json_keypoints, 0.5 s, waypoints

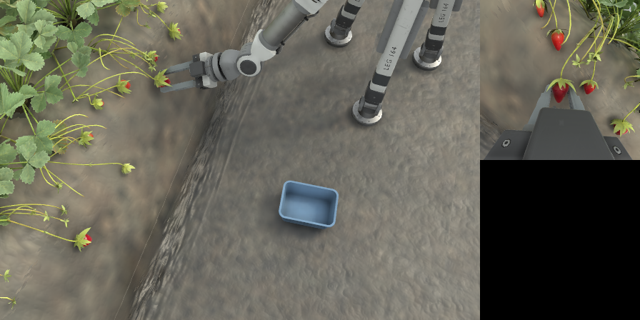R 477 -544 311, 19 -86 -47, -82 -40 41, 32. Camera 1205 -158 1378, -47 -11 -88, -30 95 4
{"arm": {"points": [454.3, -441.0, 367.5, 497.7, -533.9, 300.0, 455.6, -554.8, 321.4]}}

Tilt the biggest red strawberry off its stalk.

{"arm": {"points": [453.9, -442.3, 451.6, 489.4, -507.5, 354.0, 449.8, -533.9, 370.2]}}
